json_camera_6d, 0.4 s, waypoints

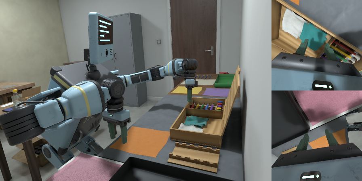R -70 192 751, 8 96 25, -76 -10 64, 56. L 320 55 1106, 1 100 6, 21 -6 97, 56. Base. Camera 495, -9 -96 -25
{"right": {"position": [-0.070, 0.192, 0.751], "rotation": [-0.643, 0.243, -0.726, -0.761, -0.103, 0.640], "gripper": 0.056}, "left": {"position": [0.320, 0.055, 1.106], "rotation": [-0.977, 0.001, 0.215, 0.215, -0.059, 0.975], "gripper": 0.056}, "base": [0.000, 0.000, 0.000]}

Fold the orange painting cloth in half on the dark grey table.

{"right": {"position": [-0.055, 0.189, 0.792], "rotation": [-0.650, 0.246, -0.719, -0.755, -0.100, 0.648], "gripper": 0.056}, "left": {"position": [0.224, 0.073, 1.082], "rotation": [-0.971, 0.106, -0.215, -0.227, -0.122, 0.966], "gripper": 0.056}, "base": [0.000, 0.000, 0.000]}
